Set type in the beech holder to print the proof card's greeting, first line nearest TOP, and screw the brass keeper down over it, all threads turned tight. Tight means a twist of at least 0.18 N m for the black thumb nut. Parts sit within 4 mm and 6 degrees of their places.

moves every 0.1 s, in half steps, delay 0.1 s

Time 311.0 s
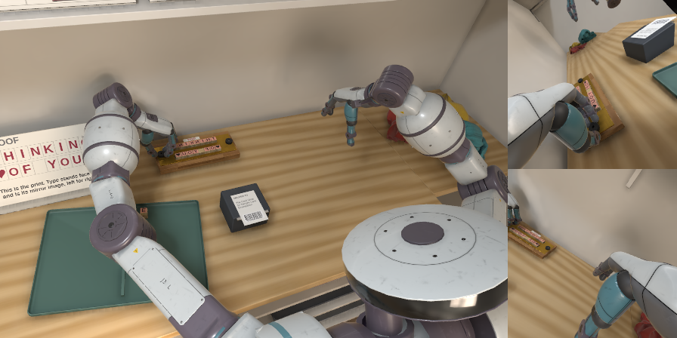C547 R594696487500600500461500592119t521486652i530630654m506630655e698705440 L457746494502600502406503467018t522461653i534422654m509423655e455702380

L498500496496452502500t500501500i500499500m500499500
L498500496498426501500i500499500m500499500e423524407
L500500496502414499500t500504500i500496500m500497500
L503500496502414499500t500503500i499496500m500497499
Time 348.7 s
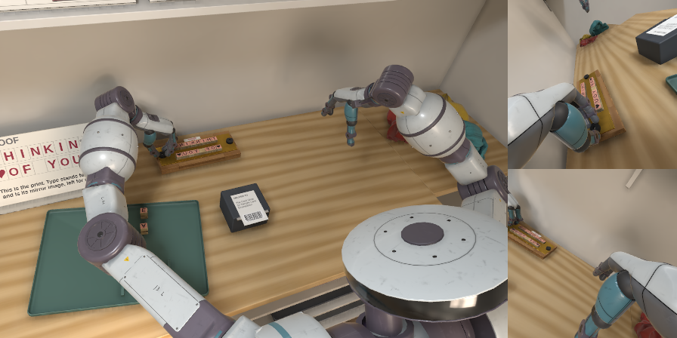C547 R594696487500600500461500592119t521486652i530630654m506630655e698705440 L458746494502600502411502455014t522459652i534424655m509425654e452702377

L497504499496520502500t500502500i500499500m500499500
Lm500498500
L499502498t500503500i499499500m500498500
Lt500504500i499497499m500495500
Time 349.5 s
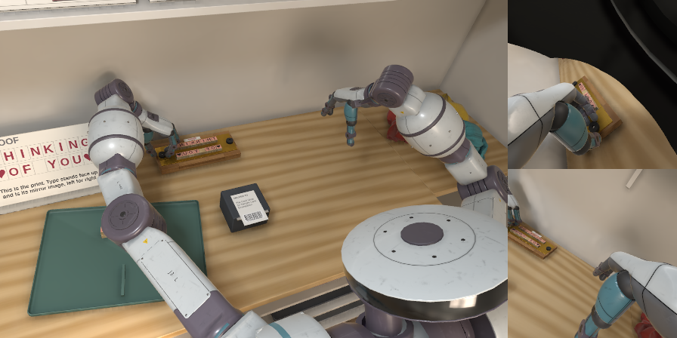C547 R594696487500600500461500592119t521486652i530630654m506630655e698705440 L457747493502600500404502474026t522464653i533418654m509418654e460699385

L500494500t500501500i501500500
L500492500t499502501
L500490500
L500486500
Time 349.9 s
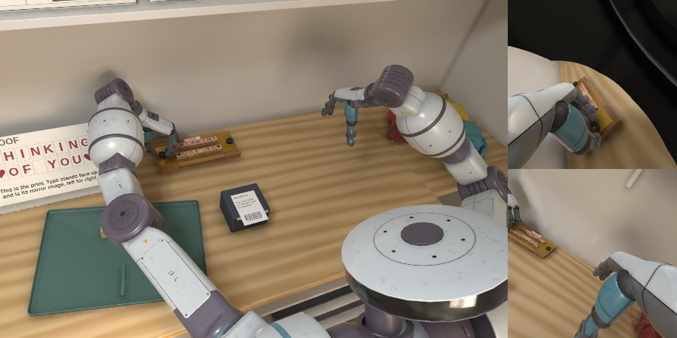C547 R594696487500600500461500592119t521486652i530630654m506630655e698705440 L457746493502600500404501474027t522465653i534418654m509418655e460699385

L500482500t500501500m500499500
L500480500
L500480500
L502484499
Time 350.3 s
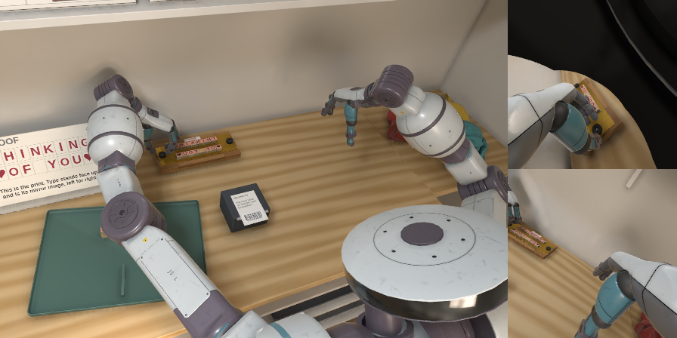C547 R594696487500600500461500592119t521486652i530630654m506630655e698705440 L457742493502600500404501474029t521466653i534417654m509417655e460697386

hold
L500498500
hold
hold
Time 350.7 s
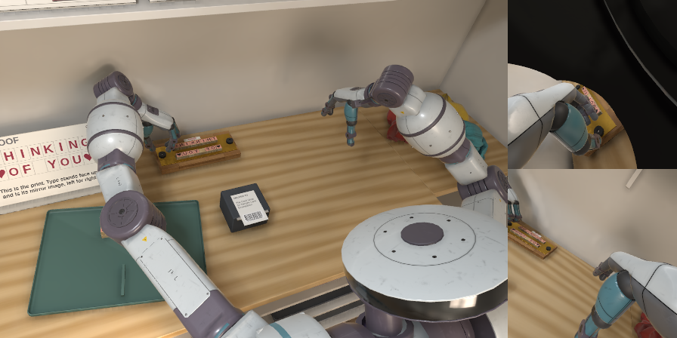C547 R594696487500600500461500592119t521486652i530630654m506630655e698705440 L457740493502600500404501474029t521467653i534417654m509417655e460696386

hold
Lt500502501i500496502m499502499
Lt499514503i497483504m498515488
Lt500529502i495468502m498526468
Lt501536499i491462497m499524451
Lt501533496i493471495m501512459
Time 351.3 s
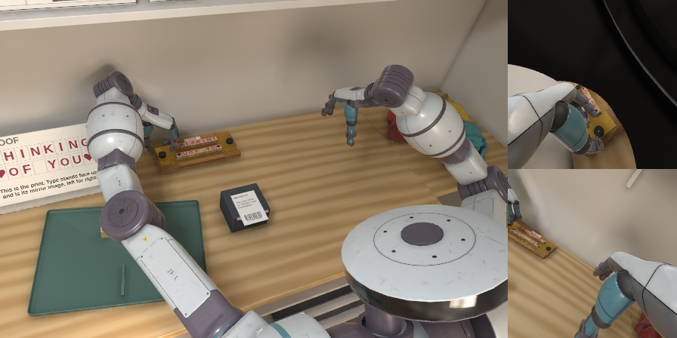C547 R594696487500600500461500592119t521486652i530630654m506630655e698705440 L457740493502600500404501474043t521480656i532400658m507434640e460696386

Lt500521496i493485496m501501474
Lm501501488
Lm500500493
Li499500500m500501497
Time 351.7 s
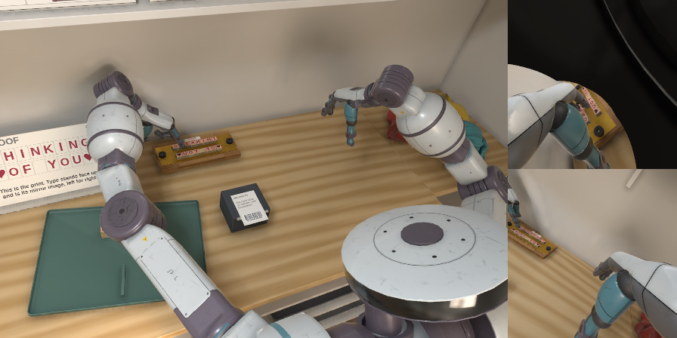C547 R594696487500600500461500592119t521486652i530630654m506630655e698705440 L457740493502600500404501474085t521513652i523371653m508445596e460696386

hold
hold
L500500500500498500500t500492501i500503501
L501500502500492500500t500489502i500506502
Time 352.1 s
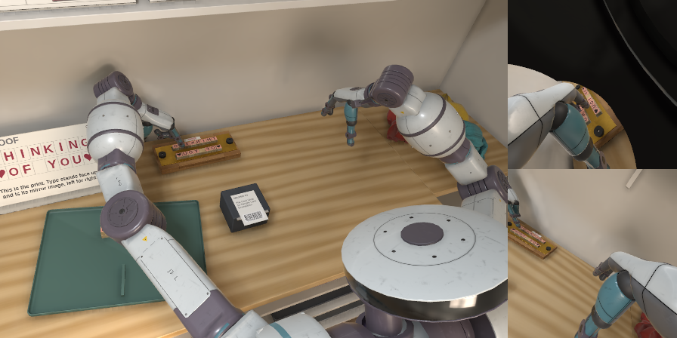C547 R594696487500600500461500592119t521486652i530630654m506630655e698705440 L457740493502600500404501474085t521514652i522371653m508446593e460696386

L501500502500476500500t500487501i500509502e464510464
L502500499500458500500t500489500i500510501
L498500496501438502500t500490500i500510500
L499500498503424501500t500490500i500510500
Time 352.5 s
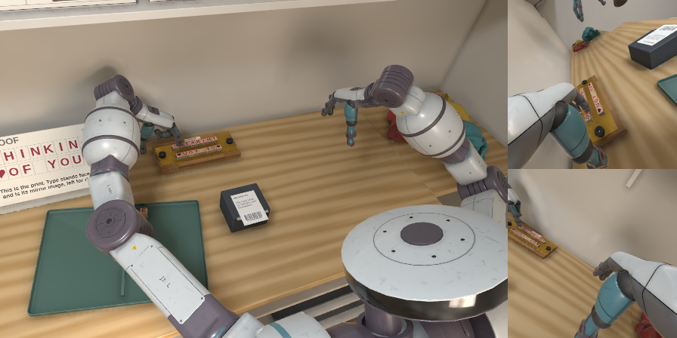C547 R594696487499600500461500592119t521486652i530630654m506630655e698705440 L458740494501600499411500454063t521498653i522383655m508446593e454698380

L499500498504418500500t500491499i499510500e431516405
L501500497504416500500t501490493i500510497
L501500497505418502500t502489486i500510493
L502500499507422501500t502490483i502509488
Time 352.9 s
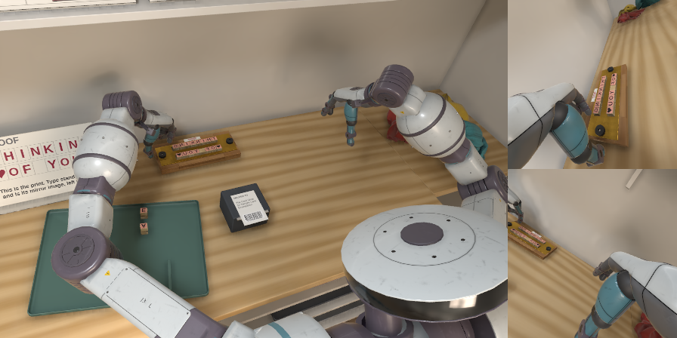C547 R594696487499600500461500592119t521486652i530630654m506630655e698705440 L457740493499600500452499412043t522485650i521396653m508446593e441701363

L502500499507424501500t501494487i502508485e480510463
L502500499504422500500t501494493i503508488e496540484
L503502501505418502500t500493497i502509493e511556504
L501502502505412502500t500496498i499499502m500500499
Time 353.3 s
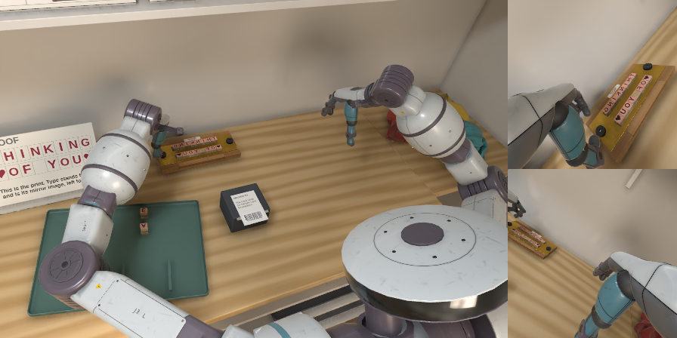C547 R594696487500600500461500592119t521486652i530630654m506630655e698705440 L457740493498600501506501400027t524475634i524408637m508446593e437703355

L501500502505410502500t500501501i500499501m501500500
L500498500506410504500t500502500i500503498
L502502499504418504500t500499500i501502497
L500506500504432503500t500497499i500501498m499500500
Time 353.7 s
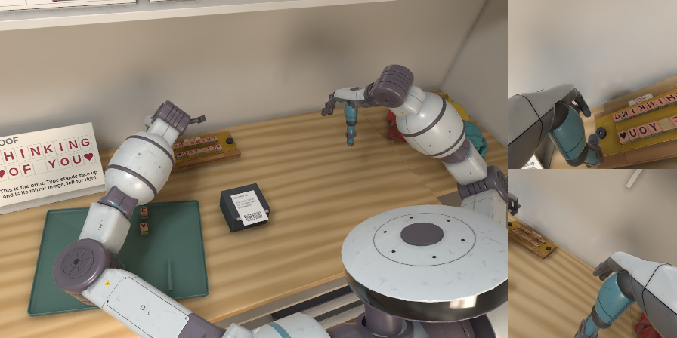C547 R594696487500600500461500592119t521486652i530630654m506630655e698705440 L457740493497600504563505423025t524473634i525411636m509446593e441709360

L500512500502448504500t500500499i500501500m499500500
L500516500500468504500t500499499i500504499m500500499e520500526
L500516500499484503500t500499500i500502500m500499500
L498510501t500499500
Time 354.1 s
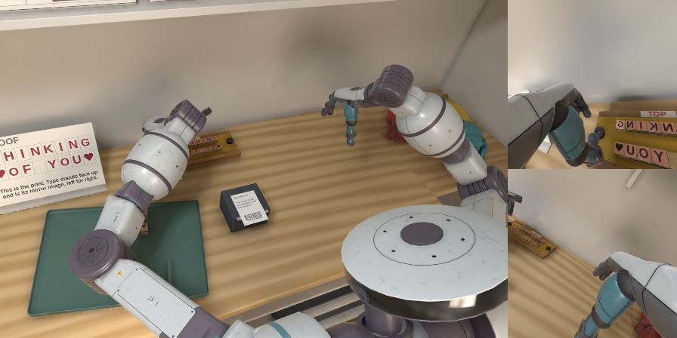C547 R594696487500600500461500592119t521486652i530630654m506630655e698705440 L457743493494600504584507447021t524472633i525413635m509446593e446710367

Lt500501500
Lt500500501
Lm500501500
hold
Lt500499500
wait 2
L502506499
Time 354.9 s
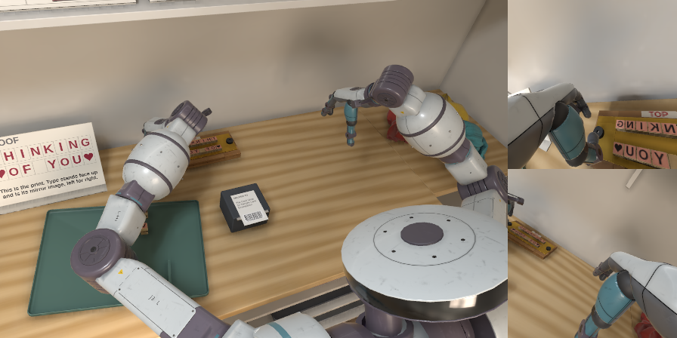C547 R594696487500600500461500592119t521486652i530630654m506630655e698705440 L457744493494600504585507448020t524470634i525413635m508446593e447710368

L504512498t500498499i500503499m500500499
L502522499t500499500i500501500m500499500
L500526500t500498499i500502499m500500499
L500526500t501500500i500499500m500500501
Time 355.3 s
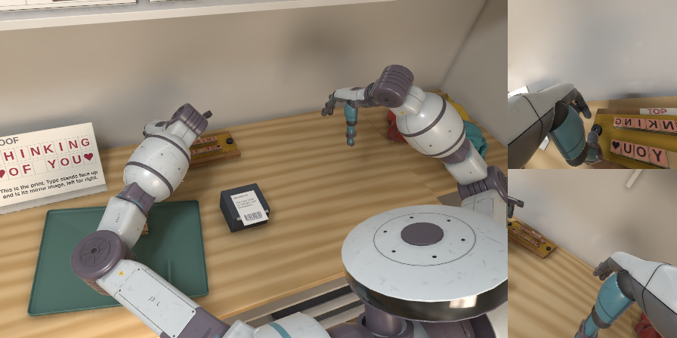C547 R594696487500600500461500592119t521486652i530630654m506630655e698705440 L458747493494600504585507448019t524469633i525415635m508446593e447712368

L500522500t500501500
L500518500t500501501i500499501
L500512500
L500506500
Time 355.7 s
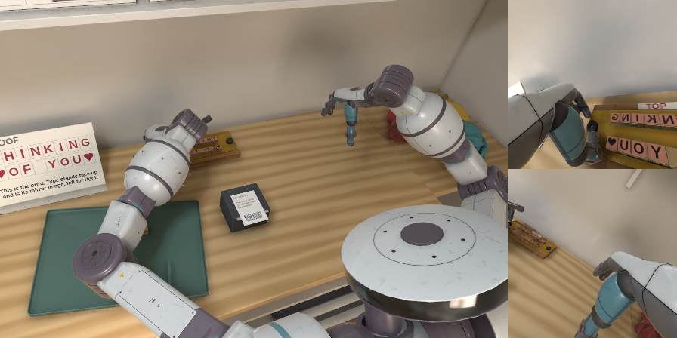C547 R594696487500600500461500592119t521486652i530630654m506630655e698705440 L458751493494600503585507448019t524470634i525414635m508446593e447714367

hold
L500504500t500496500i500504500
Lt500493500i501507500
Lt500490500i501510500
Lt500491500i501505500
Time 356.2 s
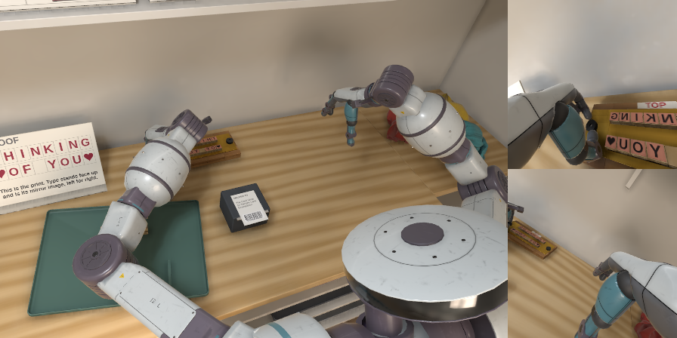C547 R594696487500600500461500592119t521486652i530630654m506630655e698705440 L458752493494600504585507448012t524465633i526419635m508446593e447715367

Lt500505500i500502500
Lt501499497i501507496m500500498
Lt501491494i502514493m500501496
Lt502483492i504518490
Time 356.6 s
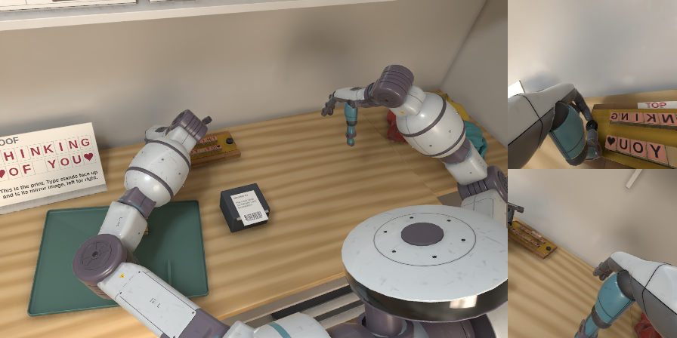C547 R594696487500600500461500592119t521486652i530630654m506630655e698705440 L458752493494600504585507448010t525465632i526423635m508446592e447715367

Li503515492m500500496
Lt501481493i503518492m500500496
Lt501481492m500500496
Lm500500496
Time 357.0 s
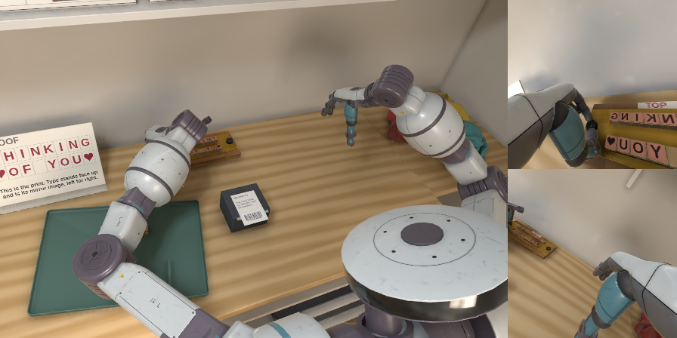C547 R594696487500600500461500592119t521486652i530630654m506630655e698705440 L458752493494600504585507448008t524463633i526424635m508446587e447715367

Li504518491m500500496
L500502500500508500500
L500502500500518500500m500500496
L501502502500530500500e480496474
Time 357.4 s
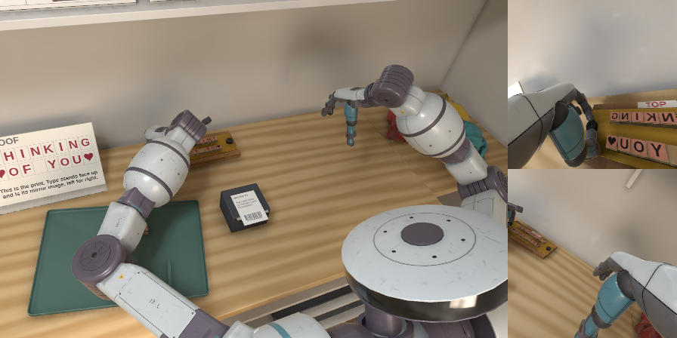C547 R594696487500600500461500592119t521486652i530630654m506630655e698705440 L457752493494600504583507445007t522463633i530425635m508446582e447715367

L501502502500542500500
L501502502500546500500t505481491m500498498
L501502502501538497500
L503502501501524497500
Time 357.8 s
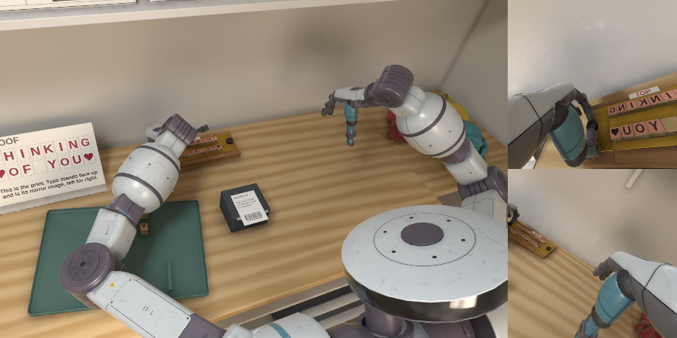C547 R594696487500600500461500592119t521486652i530630654m506630655e698705440 L457752493495600505565507424008t523463633i531425635m508445579e443714361

L503502501500512500500
hold
hold
hold
L503502501500512500500
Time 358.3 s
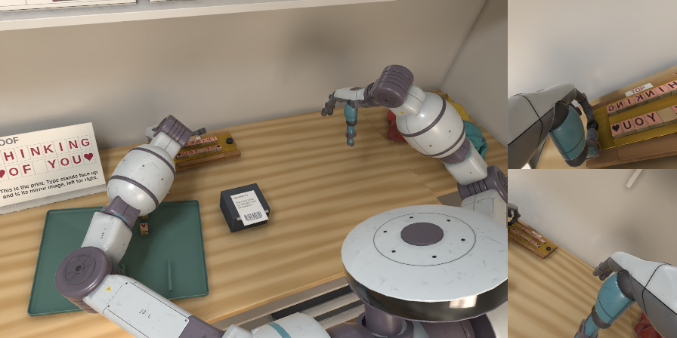C547 R594696487500600500461500592119t521486652i530630654m506630655e698705440 L457752493496600505559507420009t524463633i531425636m508444578e441714358

L501502502500526500500e488494484
L500502500500542500500
L500502500499550498500t504481491
L501502502499546498500
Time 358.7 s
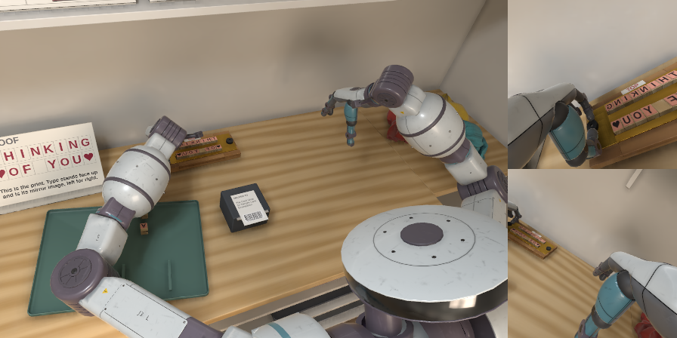C547 R594696487500600500461500592119t521486652i530630654m506630655e698705440 L457751493496600506545507411009t526463633i531424636m508444578e439713356

L501502502502536499500
L502502499502520499500
L502502499
hold
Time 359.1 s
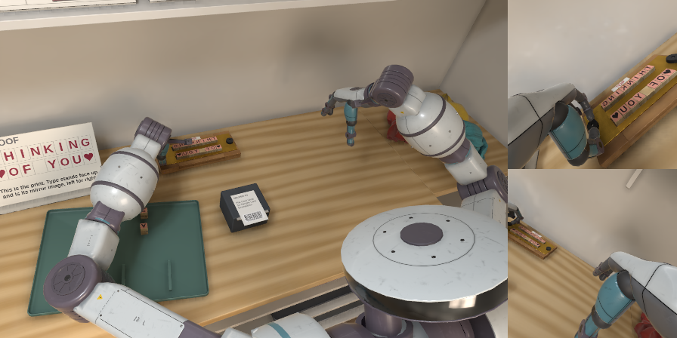C547 R594696487500600500461500592119t521486652i530630654m506630655e698705440 L457751494498600507522507403009t529463633i531424636m508444578e437713353

hold
L503502501498514501500i500519489
L503502501498526501500
L501502502500542500500e496492497
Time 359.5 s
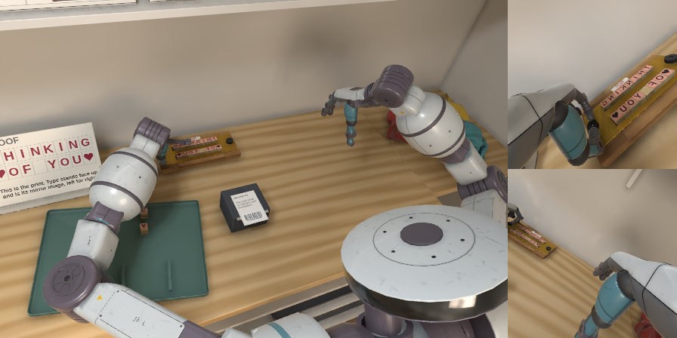C547 R594696487500600500461500592119t521486652i530630654m506630655e698705440 L457751494499600507518507402009t529463633i531424636m508444578e437713352

L498502501500550500500
L497502499500546500500
L497502499499534498500
L499502498499520498500
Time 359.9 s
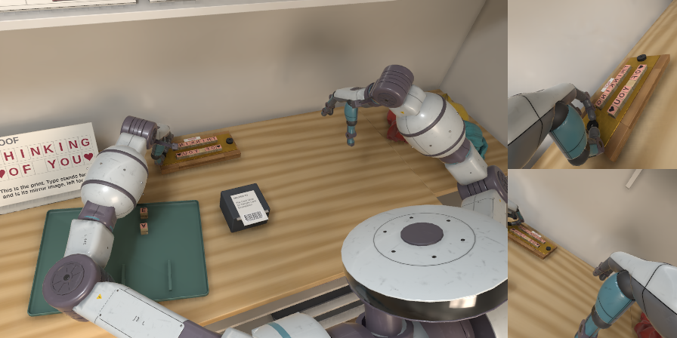C547 R594696487500600500461500592119t521486652i530630654m506630655e698705440 L457751494500600507488507401008t530463633i535426635m508444578e437713353

L499502498
hold
hold
Lt499490496i496511494
Lt500501500i500501500
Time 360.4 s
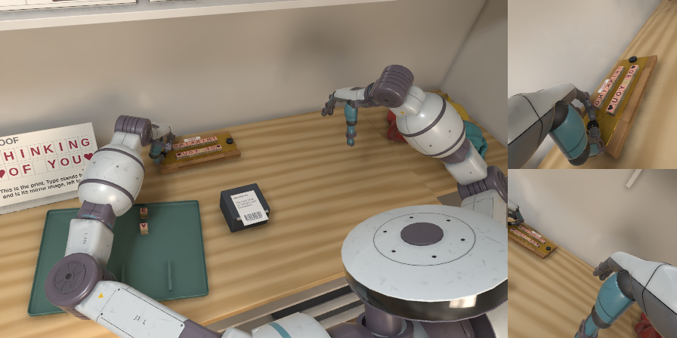C547 R594696487500600500461500592119t521486652i530630654m506630655e698705440 L457751494502600507480507402008t530463633i535426635m508444578e438713354

Li501500500
Li501499500
Lt500501500i501499500
Lt499502500i500499500m500500501
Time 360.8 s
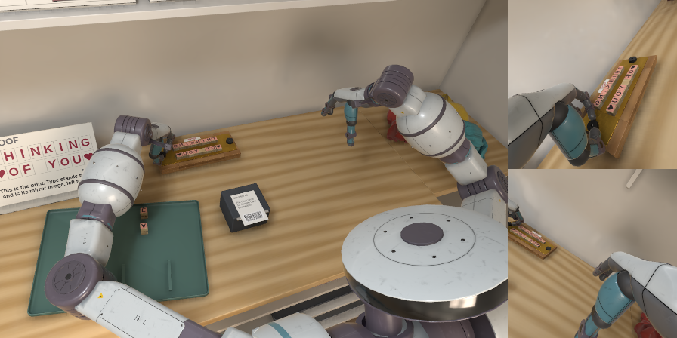C547 R594696487500600500461500592119t521486652i530630654m506630655e698705440 L457751494502600507480507402010t531464633i535424636m508444578e438713354

Lt497505500i498493500m500501505
Lt496507501i493489499m500500507
Lt496504500i491489499m500500507
Lt496502500i495496500m500500507
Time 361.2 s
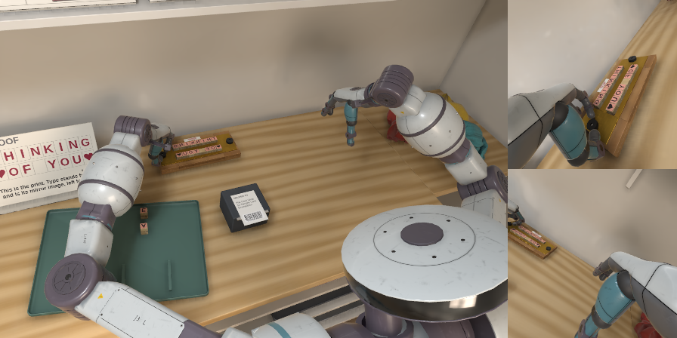C547 R594696487500600500461500592119t521486652i530630654m506630655e698705440 L457752494502600506480507402017t528468633i532417636m508445583e438713353

L500500500500488500500t496500500i497501500m500501506
L502498499500466500500t498500500m500501505
L505496497500444500500m500500503e499508494
L505498497501428502500t501499500m500500502e515544504
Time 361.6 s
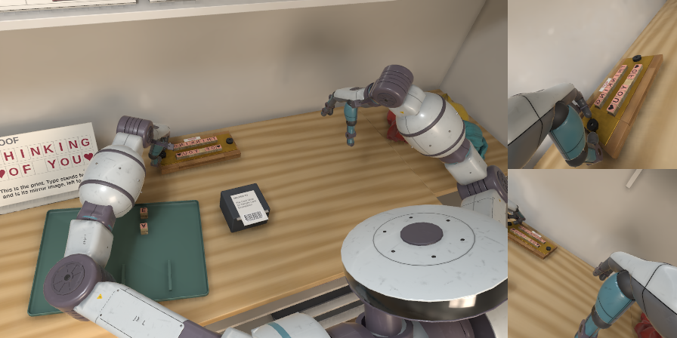C547 R594696487500600500461500592119t521486652i530630654m506630655e698705440 L457752494501600506490506401020t523470633i526414635m508446591e437713353

L506500499501418502500e531562522
L504502500501408502500
L502498499499402503500
L502498499499408503500
